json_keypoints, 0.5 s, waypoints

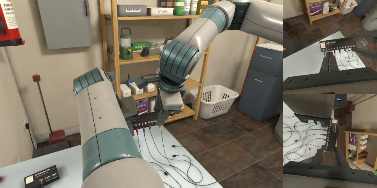R 619 -245 953, 22 -40 -89, 40 -79 46, 44. L 702 -182 905, -11 -52 -85, -91 -30 30, 4. Camera 516 258 1293, 28 -85 -45, -95 -32 2
{"right": {"points": [592.8, -197.2, 1059.7, 606.6, -219.4, 938.3, 632.4, -270.5, 967.6]}, "left": {"points": [714.5, -119.6, 1007.4, 691.0, -185.3, 909.0, 712.7, -178.0, 901.9]}}

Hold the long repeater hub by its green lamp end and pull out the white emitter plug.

{"right": {"points": [593.2, -197.7, 1060.2, 610.4, -225.7, 941.7, 630.9, -269.0, 967.3]}, "left": {"points": [712.9, -113.6, 1003.5, 690.4, -177.8, 904.1, 708.4, -171.5, 898.0]}}
